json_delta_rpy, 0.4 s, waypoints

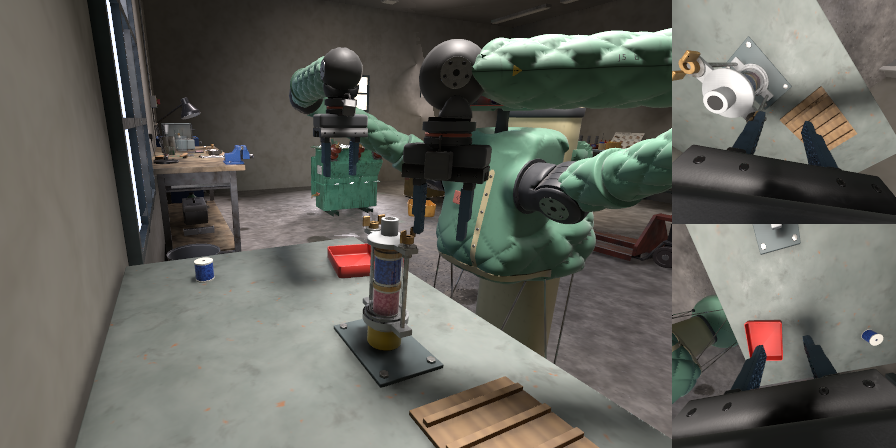R 658 67 282, 0 0 -100, 100 -7 0, 52. L 675 404 239, 0 0 -100, -51 86 0, 52. Camera 1056 787 391, -46 -85 -27, -88 47 1

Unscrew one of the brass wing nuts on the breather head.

{"right": {"position": {"x": 0.9, "y": 0.3, "z": -0.7}}, "left": {"position": {"x": 18.9, "y": -21.0, "z": -1.1}, "rotation": {"roll": -0.2, "pitch": -0.1, "yaw": -3.5}}}
